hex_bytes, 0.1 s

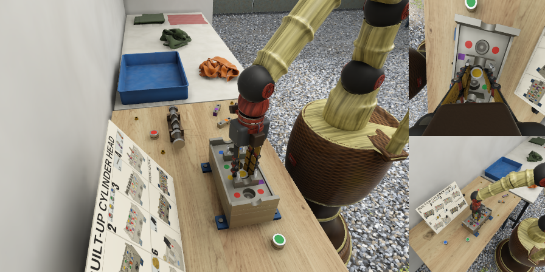R 118 547 519, 0 100 -1, -90 -1 -43, 34. Base. Camera 659, 1 63 78, 100 -1 0

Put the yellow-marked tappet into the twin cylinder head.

800800800800800800A7D800800800
